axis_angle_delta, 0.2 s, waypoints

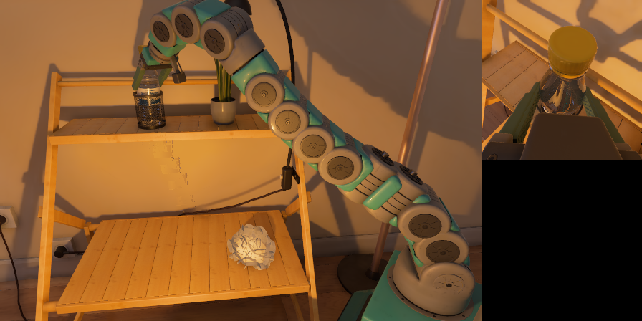R 809 213 478, 75 -13 -65, -18 -98 0, 60. Camera 78 704 632, 57 -71 -42, -78 -63 0

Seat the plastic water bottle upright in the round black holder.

position: 0.0 0.0 -0.2; rotation: -0.73 0.69 0.01 0.1; gripper: 7.6
